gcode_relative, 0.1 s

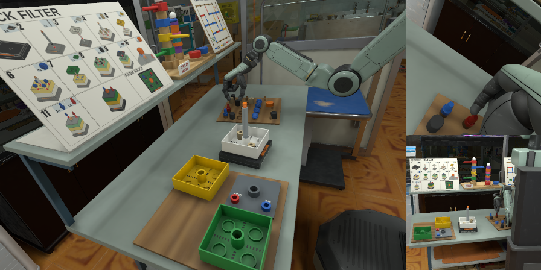R 747 10 99, -1 6 -100, 99 13 0, 20, tips 19 29 148, 20 84 150, 8 52 89, -14 49 80. Base. Camera 316 914 494, 50 -70 -50, -85 -52 -12

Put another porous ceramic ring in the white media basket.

G91 G1 X10.4 Y-19.5 Z-2.4 A0.2 B0.0 C-3.0 S20.0
